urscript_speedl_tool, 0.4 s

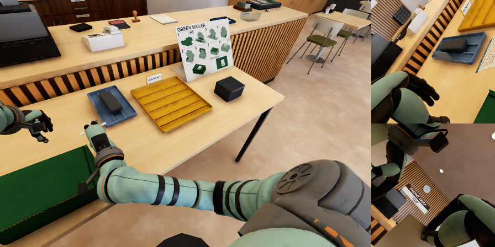R -235 387 318, -46 50 73, -27 -87 42, 0, tips 13 33 104, 14 42 105, 5 38 53. L -377 416 311, 0 100 0, 29 0 -96, 28, tips 13 -19 104, 17 -60 105, 3 -60 105. Base. Head -37 41. Camera 1363, 6 73 68, 100 -8 0

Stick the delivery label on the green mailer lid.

speedl(in_tool([0.004, 0.000, -0.001, 0.00, 0.00, 0.00]), a=5) # right
rq_move(255) # right
set_thumb([0.000, 0.000, 0.000]) # right
set_index([0.000, 0.000, 0.000]) # right
set_middle([0.000, 0.000, 0.000]) # right
speedl(in_tool([-0.004, 0.002, 0.000, 0.00, 0.01, 0.00]), a=5) # left
rq_move(165) # left
set_thumb([0.000, 0.000, 0.000]) # left
set_index([0.000, 0.000, 0.000]) # left
set_middle([0.000, 0.000, 0.000]) # left
set_base([-0.095, 0.253, 0.014])
set_head([0.00, 0.00])
